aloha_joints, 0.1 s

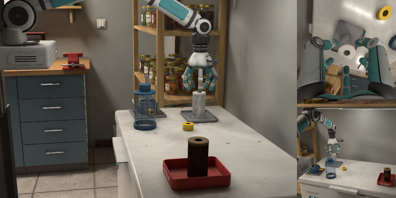R joints -3 63 58 0 59 -144, 762 38 137, 0 0 -100, -84 54 0, 81, tips 0 -49 146, 46 -15 146, 28 39 147, -28 39 146, -46 -15 146. Torso joints 818. Base. Camera 315 -1400 445, 15 96 -23, 99 -16 0
[-0.053, 1.094, 1.013, 0.002, 1.029, -2.518, 0.51, 0.000, -0.049, 0.146, 0.046, -0.015, 0.146, 0.028, 0.039, 0.147, -0.028, 0.039, 0.146, -0.046, -0.015, 0.146, 0.818, 0.000, 0.000, 0.000]

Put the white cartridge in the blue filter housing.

[-0.053, 1.130, 1.004, 0.002, 1.002, -2.518, 0.45, 0.000, -0.044, 0.146, 0.042, -0.014, 0.146, 0.026, 0.036, 0.147, -0.025, 0.035, 0.146, -0.042, -0.014, 0.146, 0.818, 0.000, 0.000, 0.000]
